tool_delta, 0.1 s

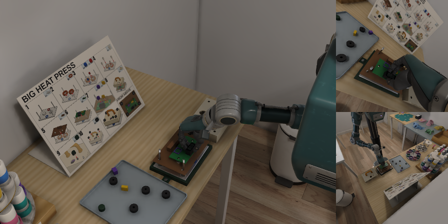R 64 947 896, -1 100 -1, -84 0 54, 13, tips 15 32 124, 24 59 126, 6 60 125, -11 43 56, -22 42 51. Base. Camera 1024, -1 66 75, 100 1 0

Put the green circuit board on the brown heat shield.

R500500506500500501487t503520493i498490497m499491496r500500500l500500500 B500500500
